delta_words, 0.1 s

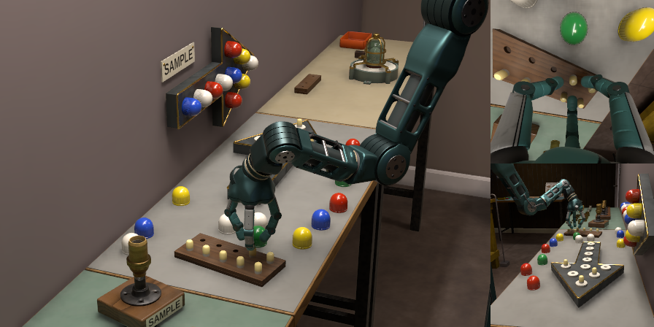R 14 827 1487, 0 100 0, 80 0 -60, 34, tips 0 -25 152, 22 13 153, -21 12 152. Base. Camera 887, 0 41 91, 100 0 0

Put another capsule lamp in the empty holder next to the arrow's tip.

R down 1 near 1 tipaway 0 open 1t500500500i500500500m500500500
